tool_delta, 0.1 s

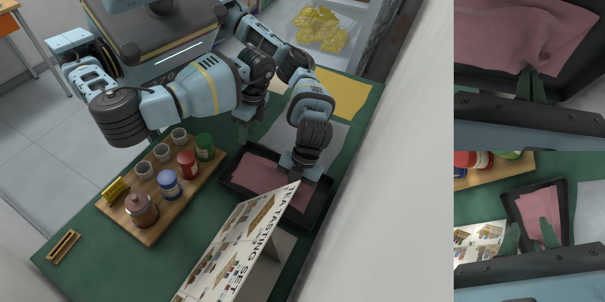R 32 562 499, -9 99 -12, 55 15 82, 35. L 153 696 382, -21 93 -31, 83 0 -56, 2. Base. Camera 729, -3 78 62, 100 4 0

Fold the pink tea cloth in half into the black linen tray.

L502500504500500500498 B500500500
